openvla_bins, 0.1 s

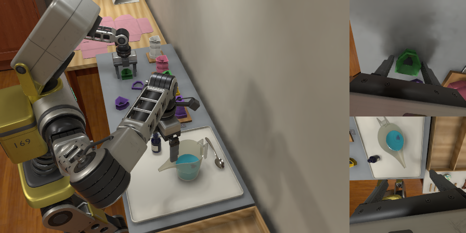R -30 76 903, -1 72 70, 46 62 -63, 110. L -238 -206 1546, -1 72 69, 97 -15 17, 71. Base. Camera 1806, 1 -72 -70

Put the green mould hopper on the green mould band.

128 128 128 128 128 128 255 128 128 128 128 128 128 71 128 128 128
